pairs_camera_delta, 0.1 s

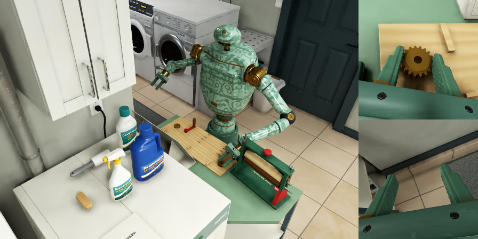R -197 -263 2332, -64 76 7, -55 -52 65, 62. L 255 258 1749, -74 67 3, -46 -55 70, 41. Base. Camera 2098, 1 -79 -61

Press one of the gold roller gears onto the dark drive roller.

R: position x=+0 y=+0 z=+0 | L: position x=+0 y=-2 z=-2 rotation rx=-0.1 ry=+0.0 rz=+0.0 grip=-10 | base forward=+0 left=+0 turn_left=+0.0
